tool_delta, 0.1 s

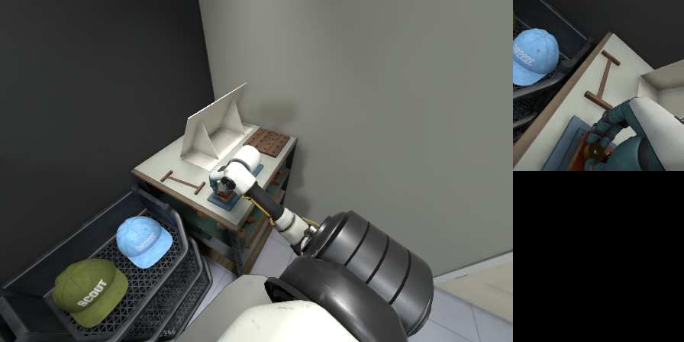R -126 538 411, -1 100 0, -88 -1 47, 15, tips 14 32 123, 24 61 125, 6 62 125, -10 42 56, -22 42 51. Base. Head -46 45. Camera 603, 1 72 69, 100 -1 0

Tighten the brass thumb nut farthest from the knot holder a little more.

R500500499501500513485t507529487i497485494m499486493r500500501l500500500 B500500500
